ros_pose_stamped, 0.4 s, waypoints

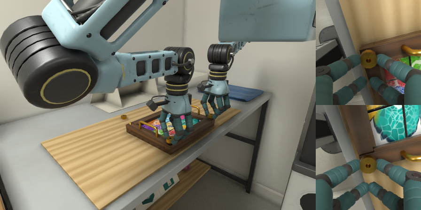R 226 -137 57, -1 0 -100, 96 -26 0, 18, tips 18 -17 131, 19 17 131, -19 7 127, -19 -6 127. L 226 102 57, 0 0 -100, 96 -26 0, 18, tips 19 17 131, 19 -17 131, -19 -10 128, -19 9 128. Base. Camera -76 490 332, 65 -68 -34, -72 -69 -1
right_pose: {position: {x: 0.2262, y: -0.1372, z: 0.0571}, orientation: {x: -0.795, y: -0.607, z: 0.003, w: 0.000}}
right_gripper: {position: 0.0176}
right_thumb: {thumb_x: 0.0184, thumb_y: -0.0169, thumb_z: 0.1308}
right_index: {index_x: 0.0186, index_y: 0.0168, index_z: 0.1310}
right_middle: {middle_x: -0.0186, middle_y: 0.0069, middle_z: 0.1271}
right_ring: {ring_x: -0.0186, ring_y: -0.0061, ring_z: 0.1270}
left_pose: {position: {x: 0.2258, y: 0.1020, z: 0.0571}, orientation: {x: 0.795, y: 0.606, z: 0.002, w: 0.000}}
left_gripper: {position: 0.0185}
left_thumb: {thumb_x: 0.0189, thumb_y: 0.0174, thumb_z: 0.1307}
left_index: {index_x: 0.0186, index_y: -0.0172, index_z: 0.1307}
left_middle: {middle_x: -0.0186, middle_y: -0.0095, middle_z: 0.1282}
left_ring: {ring_x: -0.0186, ring_y: 0.0092, ring_z: 0.1283}
base: {forward: 0.0000, left: 0.0000, turn_left: 0.000}

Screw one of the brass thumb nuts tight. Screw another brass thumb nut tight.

right_pose: {position: {x: 0.2138, y: -0.1242, z: 0.0571}, orientation: {x: -0.992, y: -0.127, z: 0.000, w: -0.003}}
right_gripper: {position: 0.0026}
right_thumb: {thumb_x: 0.0183, thumb_y: -0.0058, thumb_z: 0.1261}
right_index: {index_x: 0.0186, index_y: -0.0018, index_z: 0.1228}
right_middle: {middle_x: -0.0186, middle_y: 0.0006, middle_z: 0.1241}
right_ring: {ring_x: -0.0186, ring_y: 0.0006, ring_z: 0.1236}
left_pose: {position: {x: 0.2134, y: 0.1151, z: 0.0571}, orientation: {x: 0.992, y: 0.130, z: 0.001, w: 0.001}}
left_gripper: {position: 0.0024}
left_thumb: {thumb_x: 0.0190, thumb_y: 0.0027, thumb_z: 0.1251}
left_index: {index_x: 0.0186, index_y: 0.0062, index_z: 0.1204}
left_middle: {middle_x: -0.0186, middle_y: 0.0060, middle_z: 0.1210}
left_ring: {ring_x: -0.0186, ring_y: -0.0069, ring_z: 0.1211}
base: {forward: -0.0001, left: 0.0000, turn_left: 0.000}
